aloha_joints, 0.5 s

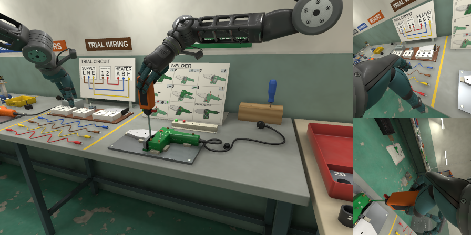R joints -21 32 -47 129 -129 68 63, 115 23 247, 26 52 -82, -87 49 4, 36, tips 14 20 124, 24 71 125, 7 72 126, -10 43 56. L joints -55 63 -15 130 -28 -44 100, 223 300 195, 5 -14 -99, -97 -25 -1, 96, tips 15 12 123, 21 -106 124, 4 -106 125, -13 -107 122. Torso joints 637. Base. Camera -571 6 399, 93 -10 -36, -13 -99 -4
[-0.967, 1.091, -0.263, 2.276, -0.497, -0.769, 1.752, 1.00, 0.015, 0.012, 0.123, 0.021, -0.106, 0.124, 0.004, -0.106, 0.125, -0.013, -0.107, 0.122, -0.373, 0.564, -0.812, 2.247, -2.250, 1.180, 1.100, 0.37, 0.014, 0.020, 0.124, 0.024, 0.071, 0.125, 0.007, 0.072, 0.126, -0.010, 0.043, 0.056, 0.637, 0.000, 0.000, 0.000]

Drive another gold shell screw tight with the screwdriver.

[-0.966, 1.091, -0.263, 2.275, -0.497, -0.769, 1.752, 1.00, 0.015, 0.012, 0.123, 0.021, -0.106, 0.124, 0.004, -0.106, 0.125, -0.013, -0.107, 0.122, -0.372, 0.562, -0.813, 2.229, -2.245, 1.170, 1.086, 0.22, 0.016, 0.055, 0.112, 0.021, 0.054, 0.121, 0.006, 0.054, 0.118, -0.010, 0.043, 0.056, 0.637, 0.000, 0.000, 0.000]
